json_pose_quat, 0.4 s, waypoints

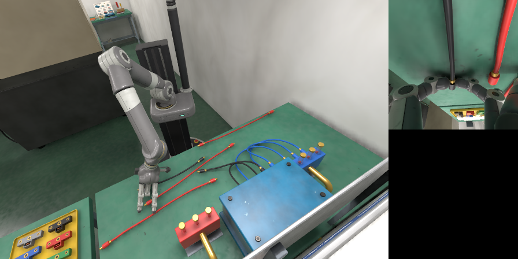R 567 -163 6, 9 -44 -89, 99 12 4, 10, tips 0 -19 157, 30 132 150, 0 14 160, -30 108 170. Base. Camera 1047 119 811, -72 3 -70, 16 98 -12
{"arm": {"position": [0.567, -0.163, 0.006], "rotation": [0.186, 0.649, 0.725, -0.136], "gripper": 0.010, "thumb": [0.000, -0.019, 0.157], "index": [0.030, 0.132, 0.150], "middle": [0.000, 0.014, 0.160], "ring": [-0.030, 0.108, 0.170]}, "base": [0.000, 0.000, 0.000]}

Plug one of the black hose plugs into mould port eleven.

{"arm": {"position": [0.570, -0.158, 0.056], "rotation": [0.178, 0.629, 0.741, -0.154], "gripper": 0.000, "thumb": [0.000, 0.000, 0.146], "index": [0.030, 0.121, 0.160], "middle": [0.000, -0.015, 0.141], "ring": [-0.030, 0.102, 0.174]}}
